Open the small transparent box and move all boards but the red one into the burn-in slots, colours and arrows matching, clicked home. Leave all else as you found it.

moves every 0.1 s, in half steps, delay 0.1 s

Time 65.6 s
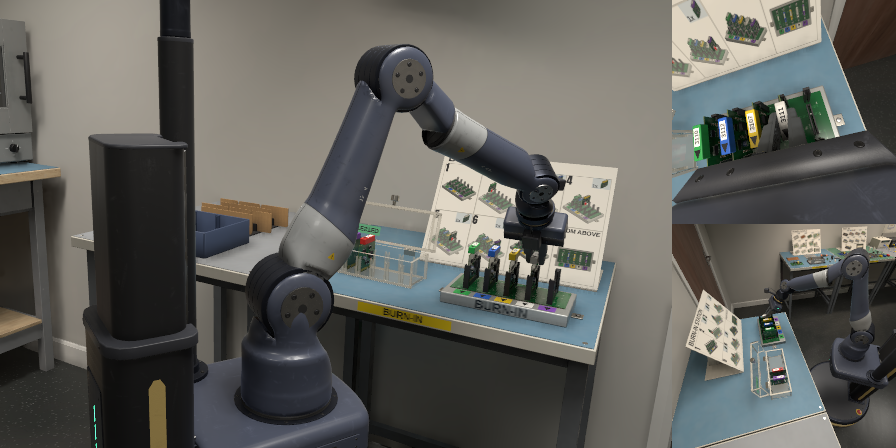C513 R606587547527578556590501456013e522500483

R498492501
R498488499
hold
hold
R498488499501498502514
hold
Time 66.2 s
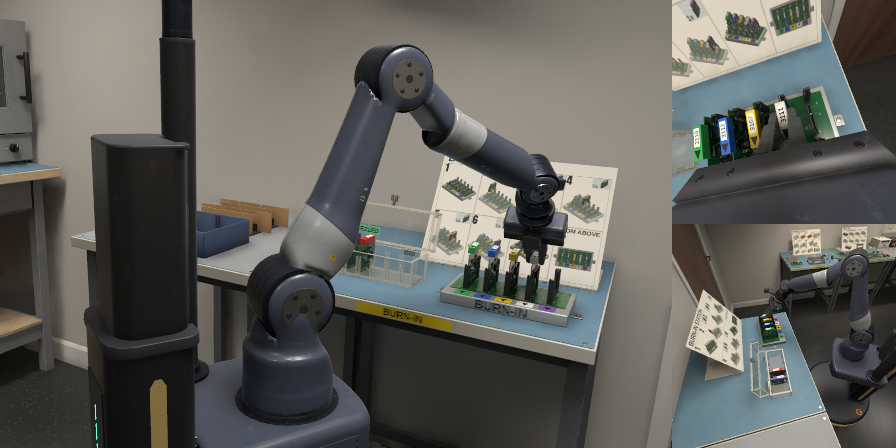C513 R606587547527579556590501456013e522500483

hold
hold
R501500498500500500500
hold
R498486499
R498462499
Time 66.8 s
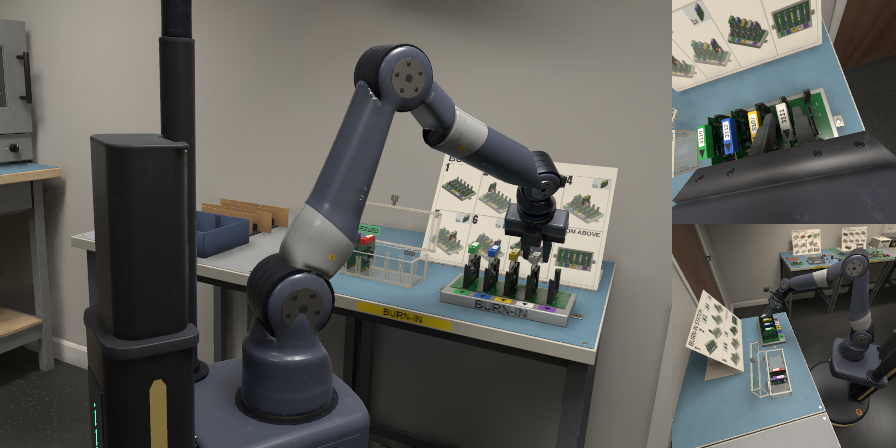C513 R606585548526578556590501456027e522500483

R480448505498500501500
R449450513490502506500
R419466521486502506500
R401488526485502508500
R394502529483502510500
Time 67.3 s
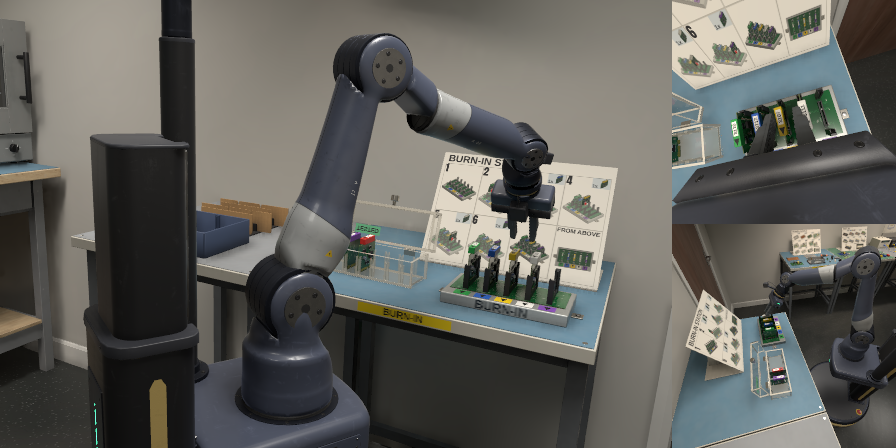C513 R596575550525582551590501455027e512496481

R394504529483502510500
R394504529483500510500
R392504528482500512500
R393504534482502512500
R397504540482502512500
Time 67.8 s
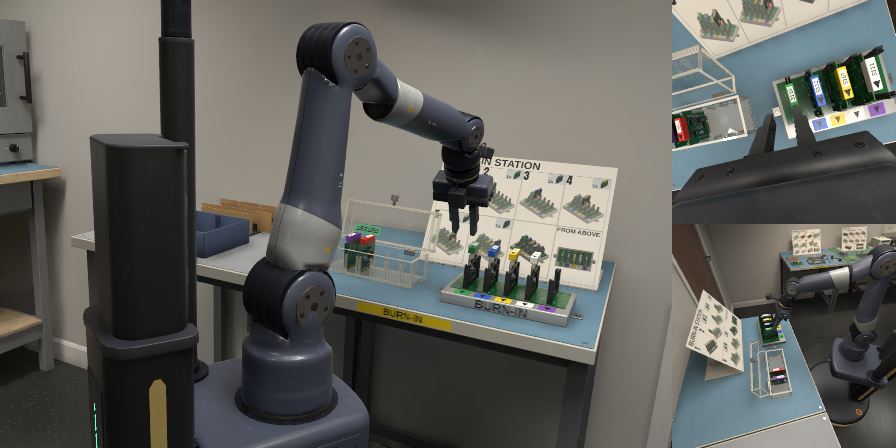C513 R570576557519591538589501454027e500493480

R403504550482502512500
R409504558483502510500
R413504567483502510500
R418504569484500512500
R420504571484500512500
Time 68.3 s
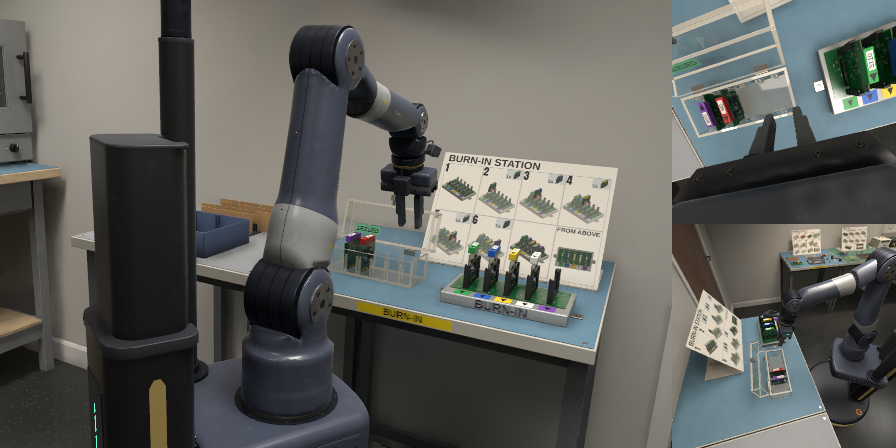C513 R542577569511597521588500452027e497494487

R420502571485502510500
R420502571485502510500
R423504568485502510500
R437514553487500509500
R465530530492500506500
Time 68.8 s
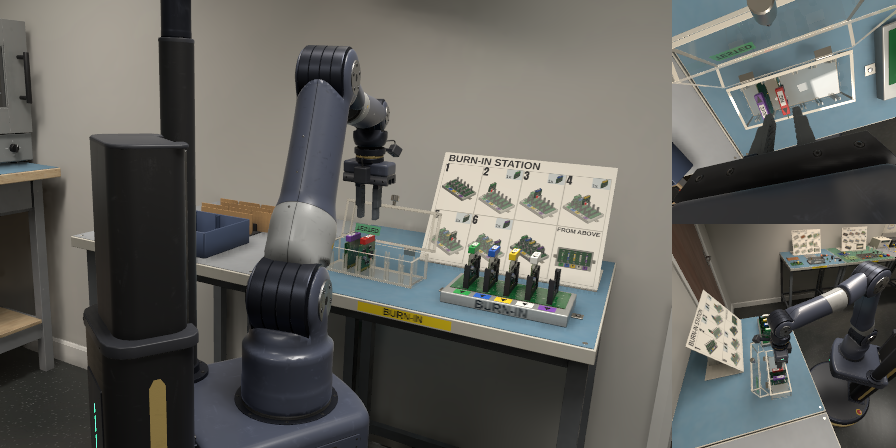C513 R518578590502600504587501450027e497501507

R487530509
hold
hold
R501498498
hold
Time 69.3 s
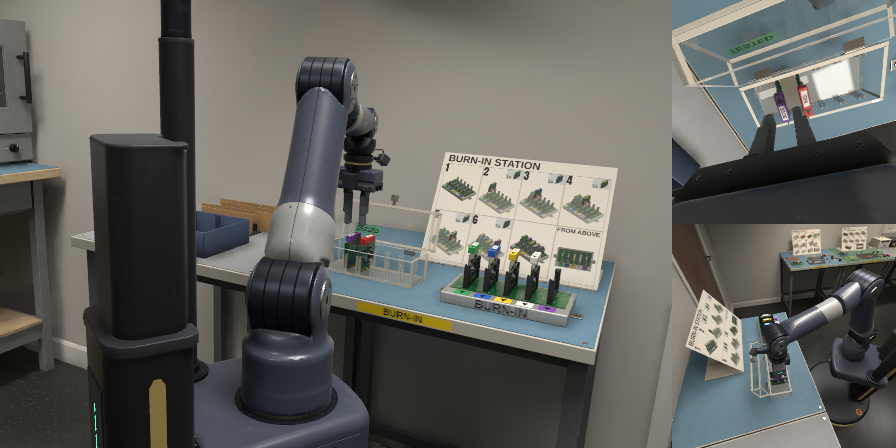C513 R513583594499600500587501450027e497504513

hold
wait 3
R498512499
R498526499
R498534499
R499532498
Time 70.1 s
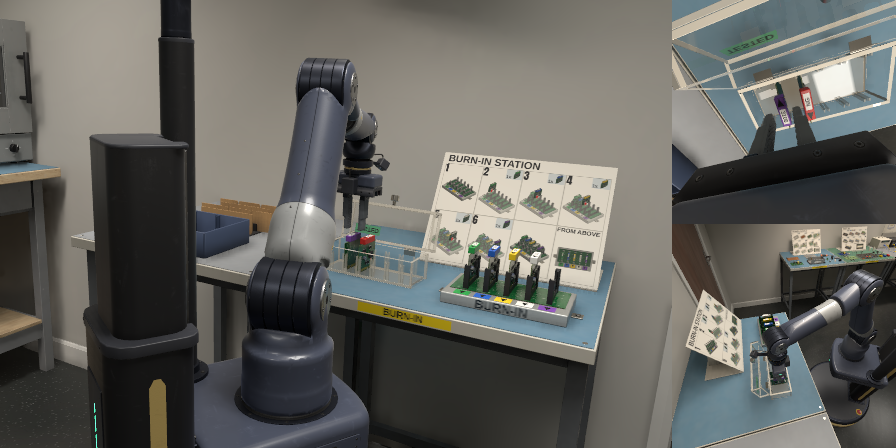C513 R512587594499600500587501450027e497505514

R499528498
R501524498
R501514498
hold
hold
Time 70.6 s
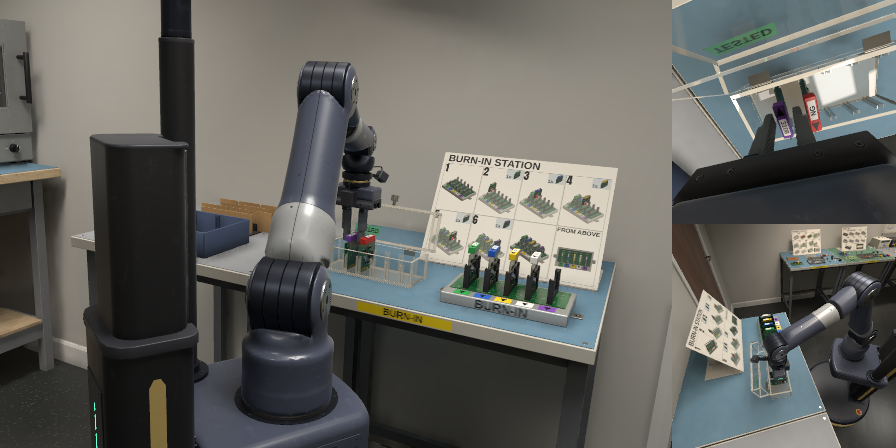C513 R512593594499600500587501450027e497506515

R501498498500500500473
hold
hold
hold
hold
hold
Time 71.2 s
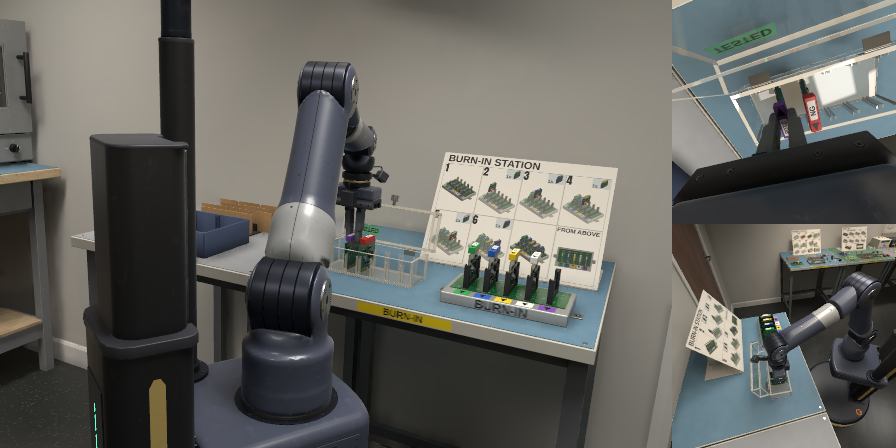C513 R512593594499600500587501450013e497506516

R499472498
R499446498
R501420498
R501410498
R501404496
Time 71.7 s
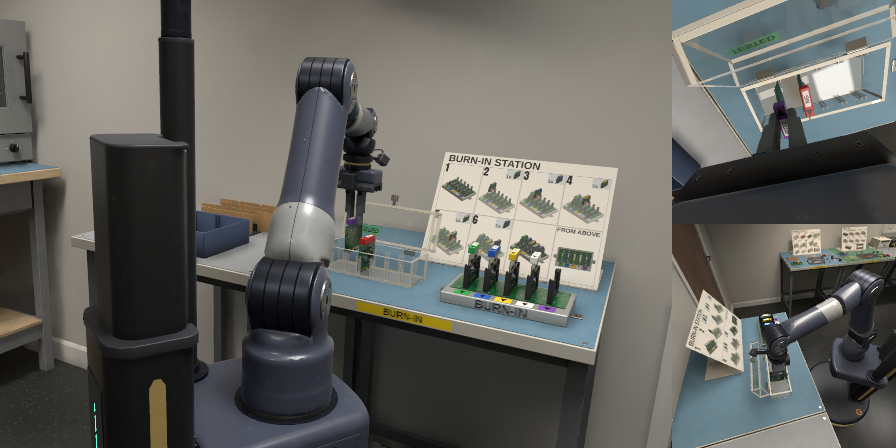C513 R512581594499600500587501450013e497505513

R506408493499504502500
R528422483500524500500
R552440471500546500500
R574466456500566500500
R587490448500576500500
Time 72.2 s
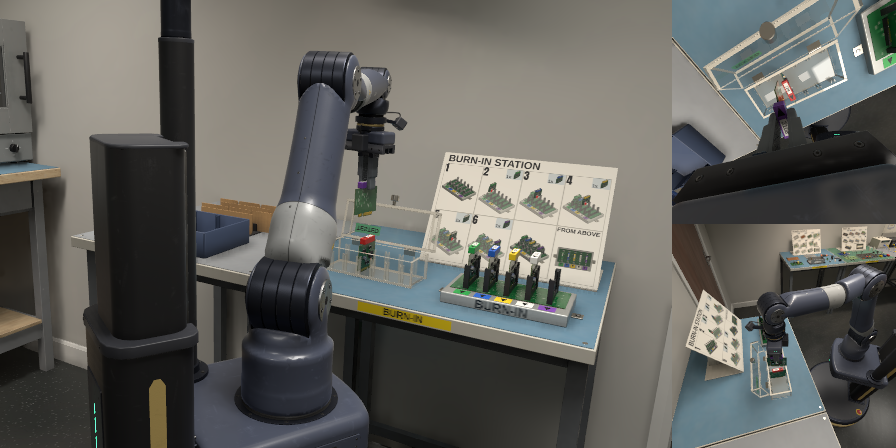C513 R520560590498600500573502431013e498502509

R592498445500582500500
R592498445498582499500
R592500447499582498500
R592500447499582498500
R590498444501582498500
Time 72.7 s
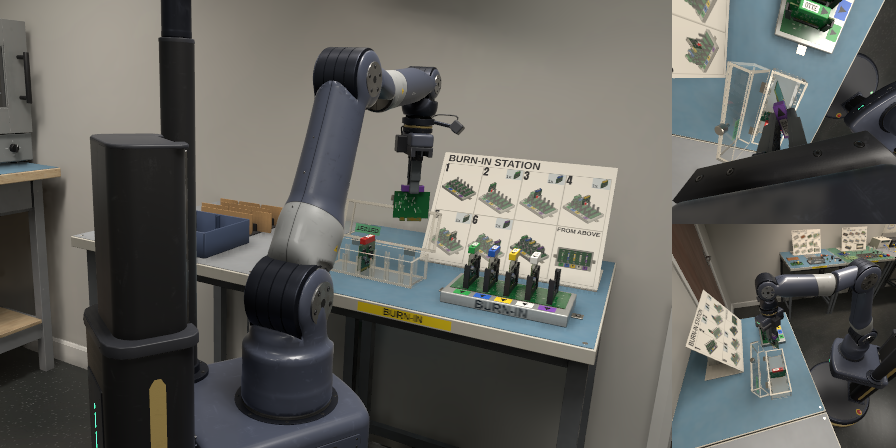C513 R546560577499600501504501400013e505501502

R592498445501582498500
R592498445500582500500
R592500447500582500500
R590500446499582498500
R592498445499582498500
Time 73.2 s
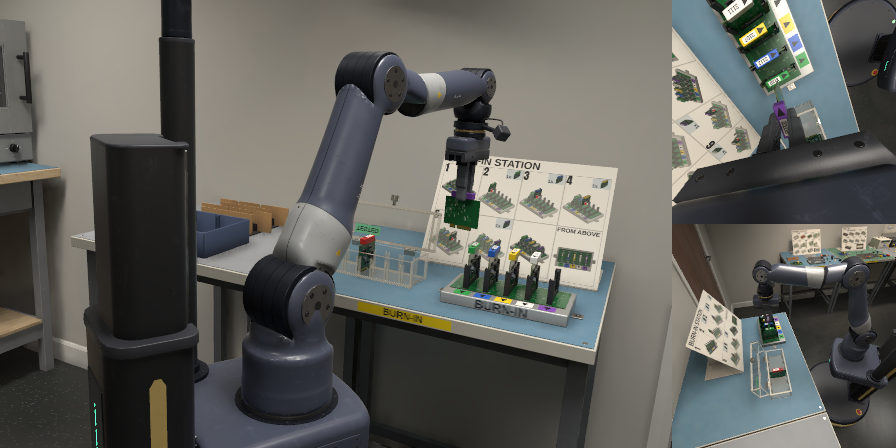C513 R569560565499600501439500421013e515502499

R592498447500582500500
R592498447500582500500
R592500447501582498500
R592500445501584498500
R589506448501584498500
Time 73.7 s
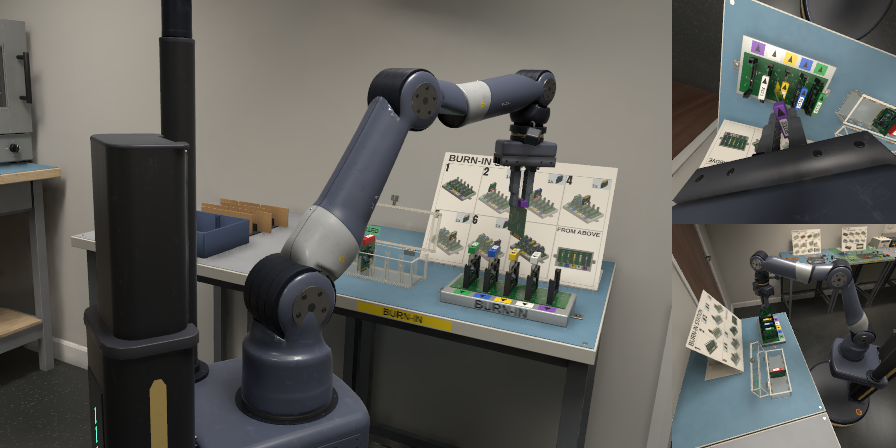C513 R597560550500600501400500494013e528508498

R582516452500582500500
R558532464500556500500
R533546478501526498500
R513550489
R504546495
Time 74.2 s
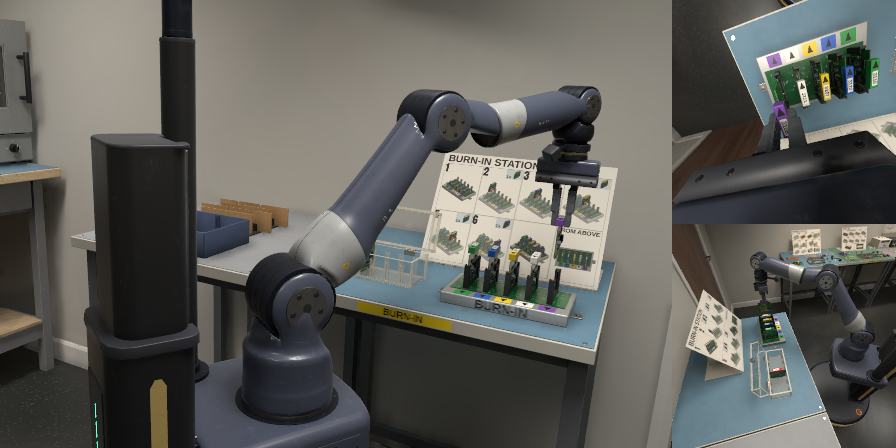C513 R614568541500600501410499544013e541516498

R499526498500500500500
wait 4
R498498499
hold
R496498499
hold
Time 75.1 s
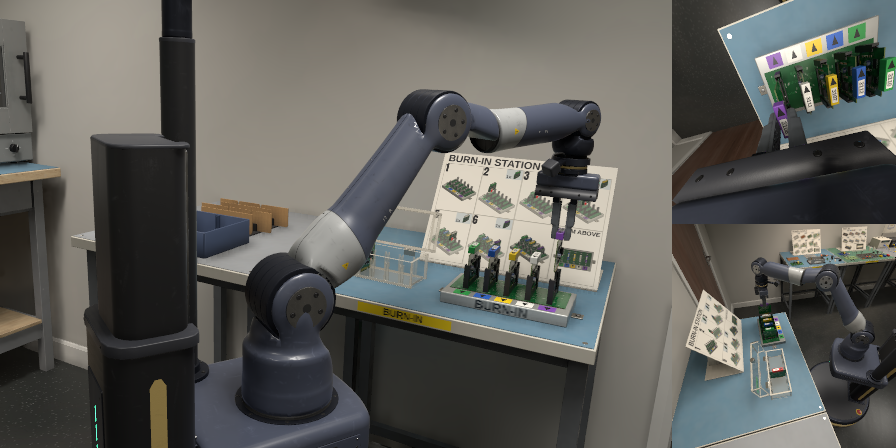C513 R614574541500600501410499544013e541516497

R498496499
hold
R498500499
R499508498
R499518498498498499500
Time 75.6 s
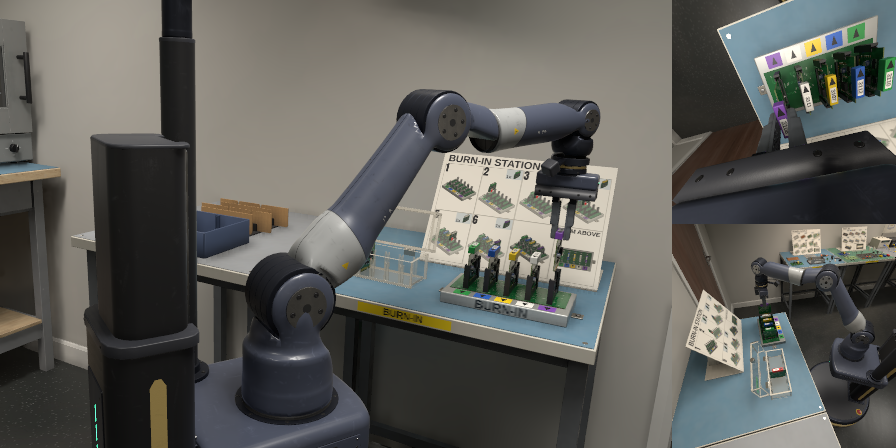C513 R614574541500600501410499544013e541516497

R499522498
R498526499
R501532498
R501540498
R498542499
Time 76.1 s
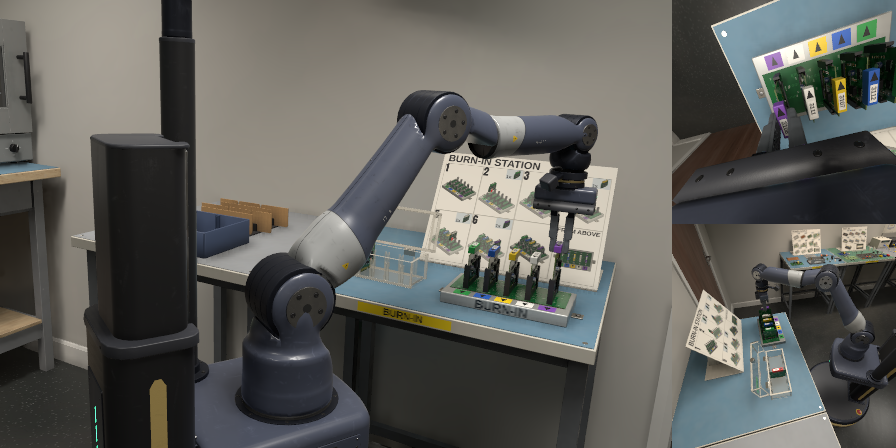C513 R614582541500600500410500544013e541516498

R498536499
R498530499
R500526500
R500526500
hold
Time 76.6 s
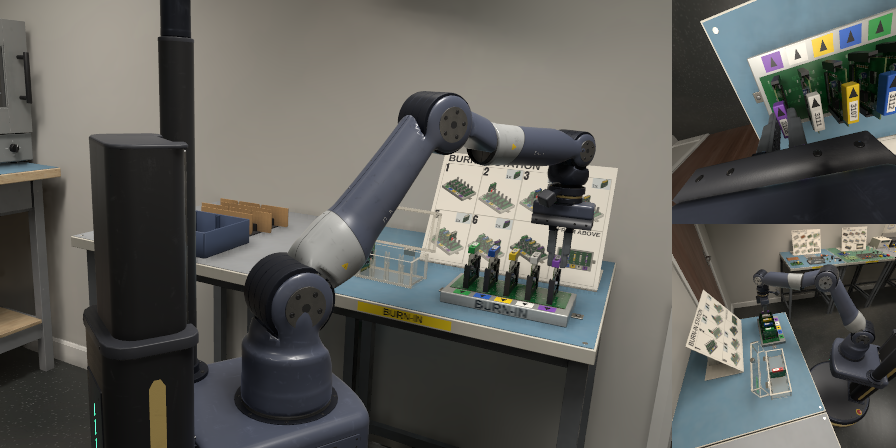C513 R614588541501600501410500544013e542517498

hold
R500512500
R500498500
R500492500
R500488500
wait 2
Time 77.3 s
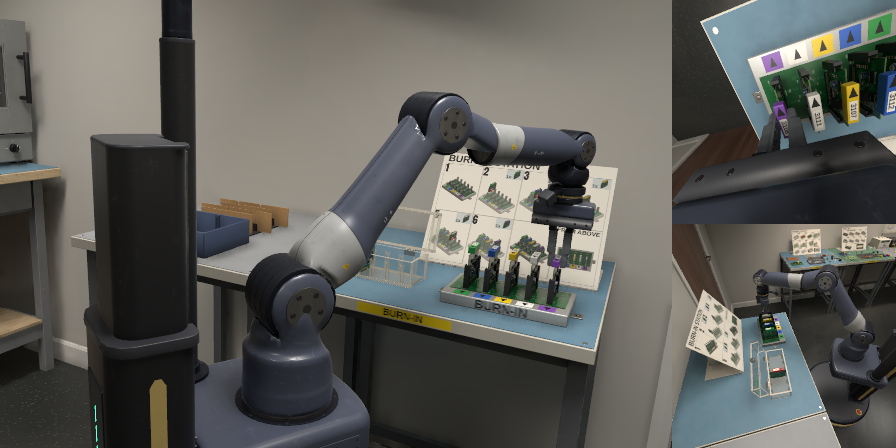C513 R614588541500600501410500544013e541517498

R500488500500500500514
hold
R498494499
hold
R497486497
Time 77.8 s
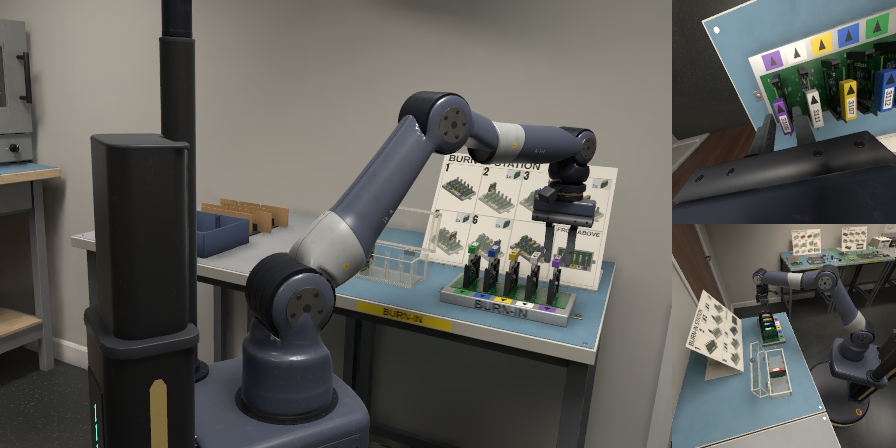C513 R614586542500600501410500544027e541517498

R497466497
R495448496500500500510
R491436493
R484436489505500491521
R477442485513500477500
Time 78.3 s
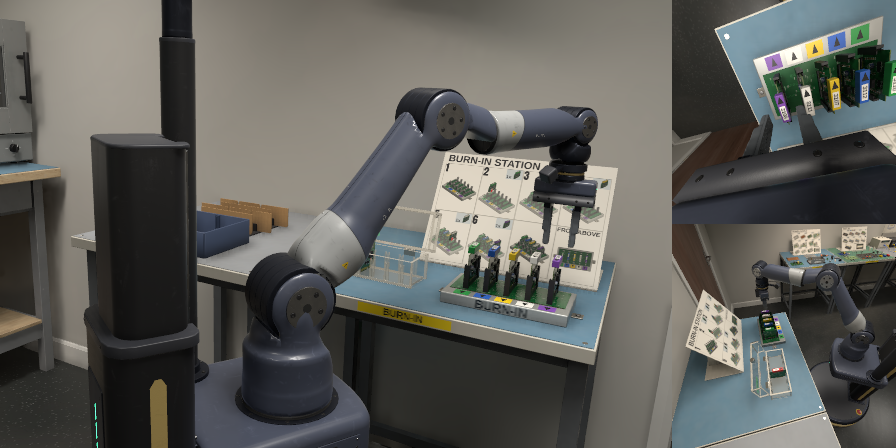C513 R613577541500600501410500544037e540515497

R466450480520500464514
R457458475522500458500
R451460474525500455500
R449462473525498455500
R453464474521498460500
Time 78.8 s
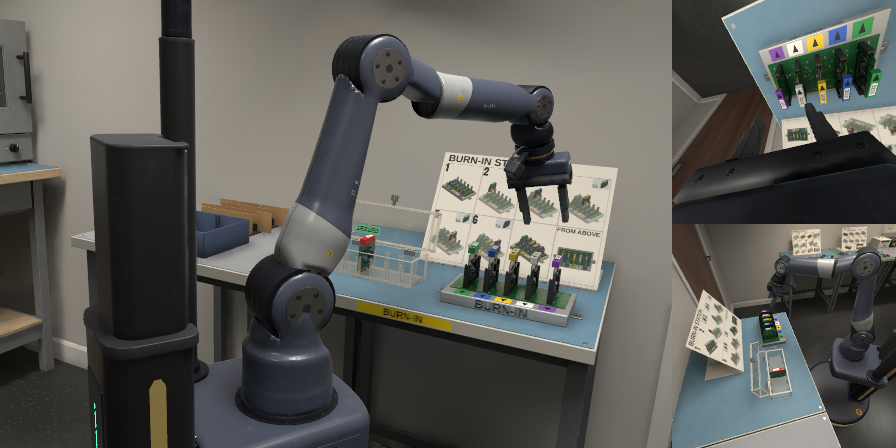C513 R603563535535591521414522546059e514497482

R462470479517500467500
R477480487512500479500
R490492493
hold
hold
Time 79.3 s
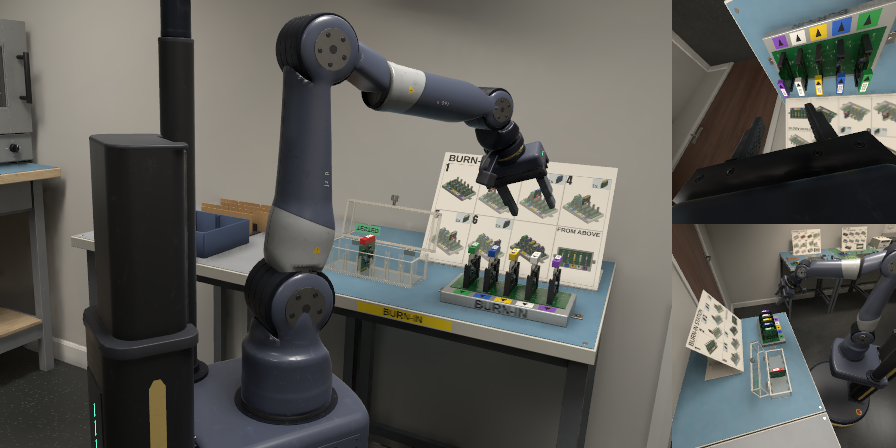C513 R596557531553579532420534549059e494492471

hold
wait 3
R502500499
hold
hold
hold
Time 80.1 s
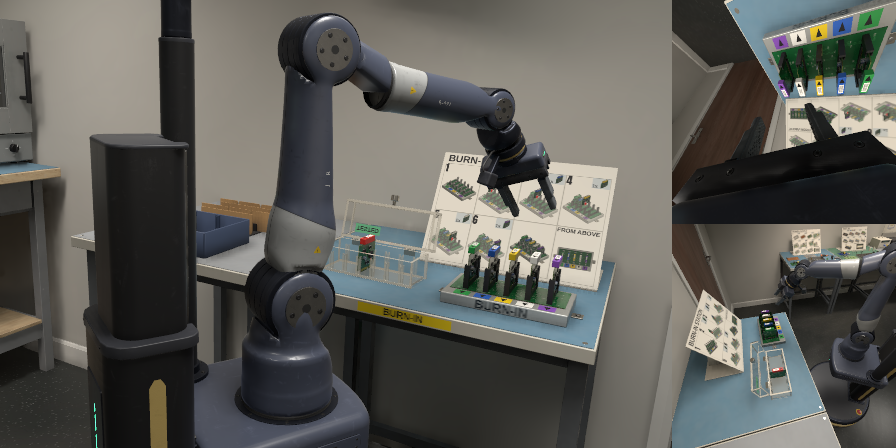C513 R597557531552579532420534549059e494492471

hold
hold
hold
hold
hold
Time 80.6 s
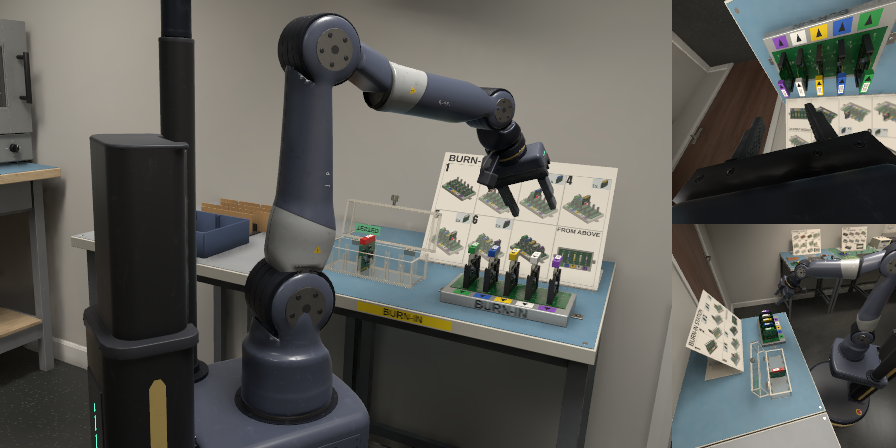C513 R597557531552579532420534549059e494492471

hold
hold
hold
hold
hold
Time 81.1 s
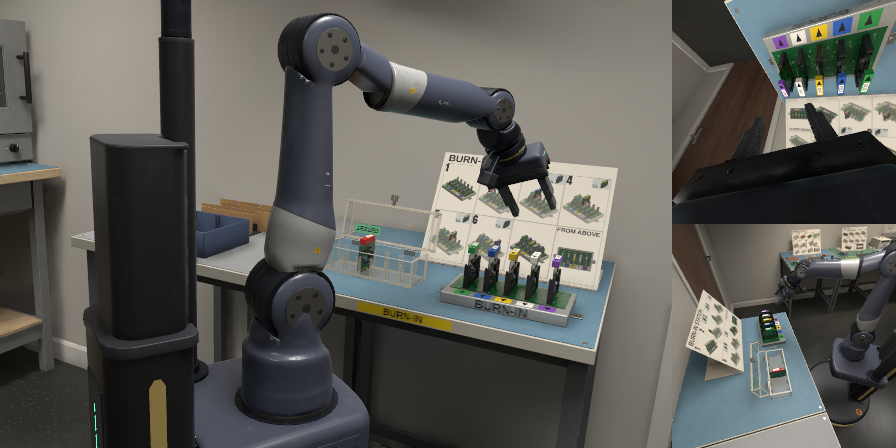C513 R597557531552579532420534549059e494492471

done
